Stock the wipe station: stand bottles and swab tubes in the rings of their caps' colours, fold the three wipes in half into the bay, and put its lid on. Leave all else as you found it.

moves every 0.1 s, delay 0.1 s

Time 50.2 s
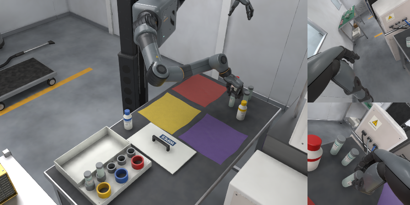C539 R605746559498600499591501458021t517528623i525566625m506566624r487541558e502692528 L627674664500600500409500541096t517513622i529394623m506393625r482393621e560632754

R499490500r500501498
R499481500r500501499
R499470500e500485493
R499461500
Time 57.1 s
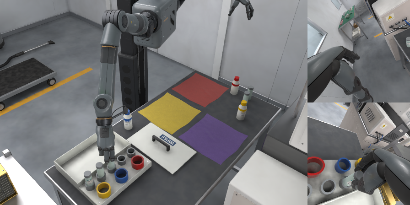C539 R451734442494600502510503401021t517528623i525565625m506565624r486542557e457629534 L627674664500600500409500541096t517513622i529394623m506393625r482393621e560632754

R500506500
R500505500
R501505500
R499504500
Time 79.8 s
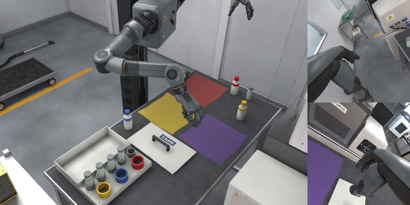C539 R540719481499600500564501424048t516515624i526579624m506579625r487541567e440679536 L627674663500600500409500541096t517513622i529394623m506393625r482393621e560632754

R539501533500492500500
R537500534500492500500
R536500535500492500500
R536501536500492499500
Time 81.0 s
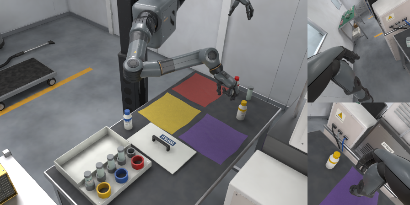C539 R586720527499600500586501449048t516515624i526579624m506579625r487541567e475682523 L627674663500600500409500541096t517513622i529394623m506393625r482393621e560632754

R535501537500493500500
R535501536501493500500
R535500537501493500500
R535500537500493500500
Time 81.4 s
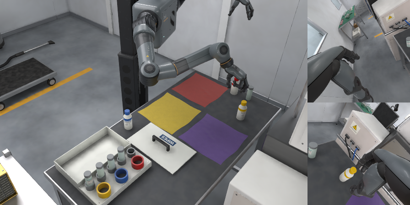C539 R603721545498600500591502459048t516515624i526579624m506579625r487541567e497690527 L627674663500600500409500541096t517513622i529394623m506393625r482393621e560632754

R535501537500493499500
R534501536500493499500
R534500536500493500500
R534501536500493500500
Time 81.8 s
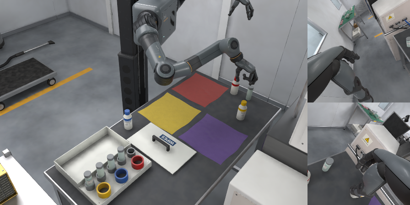C539 R618721560498600500595502469048t516515624i526579624m506579625r487541567e515693533 L627674664500600500409500541096t517513622i529394623m506393625r482393621e560632754

R533506535500493500500e533498518
R530512531500493499500
R522521523501495499500
R513529513
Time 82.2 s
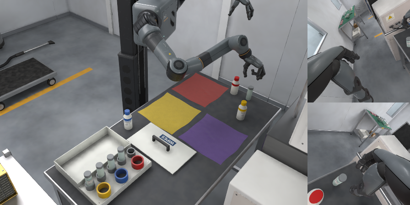C539 R631726574498600500598502478048t516515624i526579624m506579625r487541567e527693541 L627674664500600500409500541096t517513622i529394623m506393625r482393621e560631754

R506527506
R502520502
R500511500
hold
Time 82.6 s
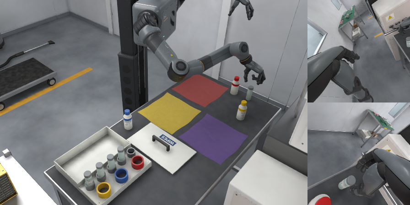C539 R633735575498600500598502479048t516515624i526579624m506579625r487541567e527696544 L627674663500600500409500541096t517513622i529394623m506393625r482393621e560631754

hold
hold
R500503499
R500506499499500500500
R500509500
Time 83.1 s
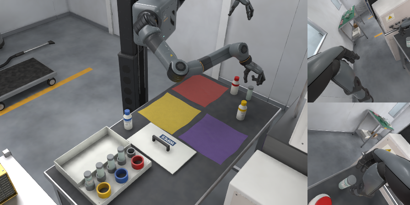C539 R633736575498600500598502479048t516515624i526579624m506579625r487541567e527697544 L627674664500600500409500541096t517513622i529394623m506393625r482393621e560631754

R500511500
R500513500
R500513499
R500512500
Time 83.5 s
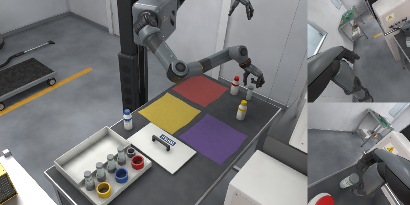C539 R633741575498600499598502479048t516515624i526579624m506579625r487541567e526698545 L627674664500600500409500541096t517513622i529394623m506393625r482393621e560631754

R500511500
R499510500
R499508500
R500504500
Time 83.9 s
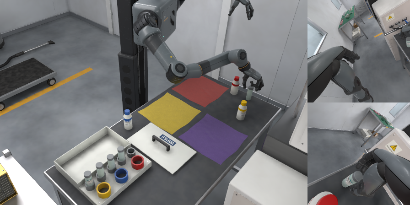C539 R633746575498600499598502479048t516515624i526579624m506579625r487541567e526700546 L627674664500600500409500541096t517513622i529394623m506393625r482393621e560631754

hold
hold
Rt501503500i500497500m500497500
Rt501509500i499492500m500491500
Rt500512500i499488500m500488500
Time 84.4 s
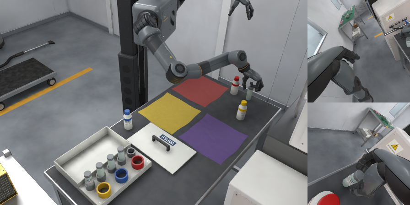C539 R633747575498600499598502479047t516515624i526578624m506579625r487541567e526700546 L627674664500600500409500541096t517513622i529394623m506393625r482393621e560631754

Rt500511500i499489500m500487500
Rt500510500i499490500m500494500
Rt500499500i500495500m500494500
Rt500502499i500499500m500498499r500500499
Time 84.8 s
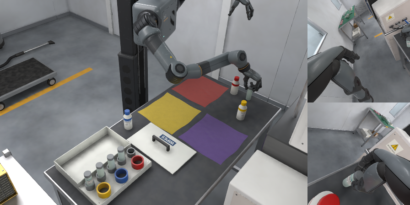C539 R633746575498600499598501479023t517526624i525566625m506566625r487541567e526700546 L627674664500600500409500541096t517513622i529394623m506393625r482393621e560631754

Rt501508498i500498499m500497498r500500497
Rt501513496i500497498m500497497
Rt501512497m500496498r500500497
Rt501512497i500494498m500493498r500500497
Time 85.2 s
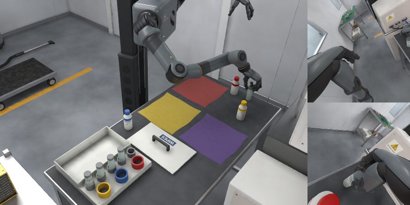C539 R633747575498600499598502479022t517527623i525566625m506565624r487541564e526700546 L627674664500600500409500541096t517513622i529394623m506393625r482393621e560631754

Rt501510498i499493499r500500497
Rr500500497
Rt500511497r500500497
hold
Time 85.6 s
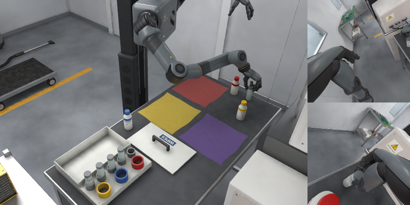C539 R633747575498600499598502479021t517527623i525565625m506564624r487541560e526700546 L627674664500600500409500541096t517513622i529394623m506393625r482393621e560631754

R500498500m500495498r500501497
R500490500
R500480500e502491494
R499469500
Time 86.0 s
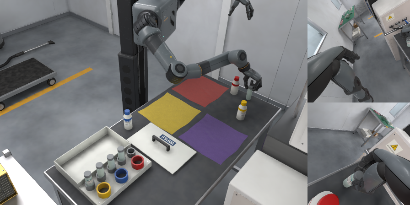C539 R633745575498600499598502479021t517527623i525565625m506564624r487542557e526700546 L627674664500600500409500541096t517513622i529394623m506393625r482393621e560631754

R499460500
R499453500
R497452498
R490455490
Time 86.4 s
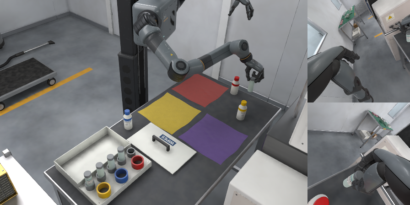C539 R633729575499600499598501479021t517527623i525565625m506564624r487542557e528694543 L627674663500600500409500541096t517513622i529394623m506393625r482393621e560632754

R482461483500501500500
R473475474500505500500e479491480
R468488468500509500500e471496479
R465496465500509500500e466500481
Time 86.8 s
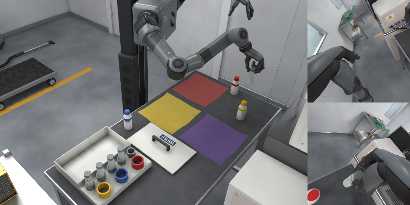C539 R626713568499600499597501476021t517527623i525565625m506564624r487542557e524689536 L627674664500600500409500541096t517513622i529394623m506393625r482393621e560632754

R464500465500508500500e462500482
R465501465500508500500
R465501465500507500500
R464501465500507501500
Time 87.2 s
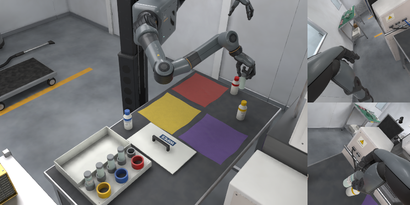C539 R610712553499600499593500463021t517527623i525565625m506564624r487542557e507689528 L627674663500600500409500541096t517513622i529394623m506393625r482393621e560632754

R464501465500507501500
R464501465500508500500
R465501466500508500500
R465501465500507500500e458484496
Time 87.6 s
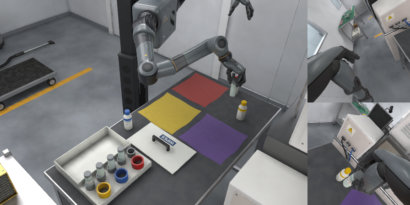C539 R593712536500600500588500452021t517527623i525565625m506564624r487542557e484686524 L627674663500600500409500541096t517513622i529394623m506393625r482393621e560632754

R465501465500507501500
R464501465500507501500
R464501465500507500500
R464500465500507500500
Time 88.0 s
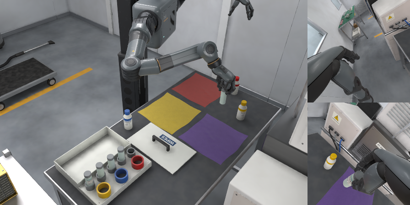C539 R578713521499600500582500443021t516527623i525565625m506564624r487542557e466678524 L627674664500600500409500541096t517513622i529394623m506393625r482393621e560632754

R464501465499508500500
R464501465499508500500
R464501465500508501500
R464501465500508501500
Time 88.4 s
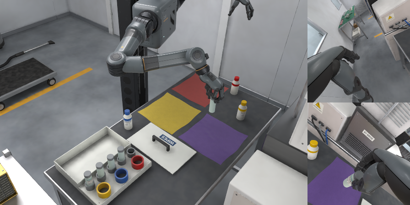C539 R564713508500600500576500435021t516527623i525565625m506564624r487542557e455677528 L627674664500600500409500541096t517513622i529394623m506393625r482393621e560632754

R463502466500508500500
R462502466500509500500
R461501468499509500500
R460501469499510501500e482505514
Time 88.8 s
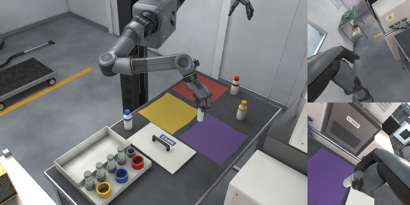C539 R546713491501600500566500425021t516527623i525565625m506564624r487542557e443683536 L627674663500600500409500541096t517513622i529394623m506393625r482393621e560632754

R459502471500511501500e483504514
R459502472500510500500e485505514
R458502474500509500500
R456502476500509501500
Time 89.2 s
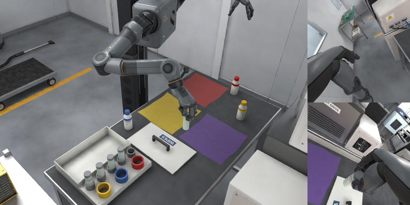C539 R531714480501600500556500417021t516527623i525565625m506564624r487542557e437684541 L627674664500600500409500541096t517513622i529394623m506393625r482393621e560632754

R455502478500510501500
R454502481500510501500
R453503484500510501500
R452503488500511501500
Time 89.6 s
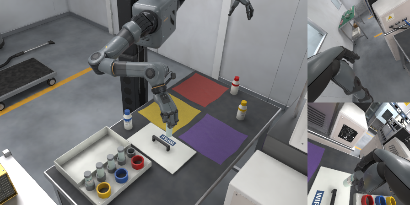C539 R509715469500600500542500409021t516527623i525565625m506564624r487542557e430688549 L627674663500600500409500541096t517513622i529394623m506393625r482393621e560632754

R452503491500512500500e485502519
R451503493499513500500
R452503494499513501500
R456505495500514501500
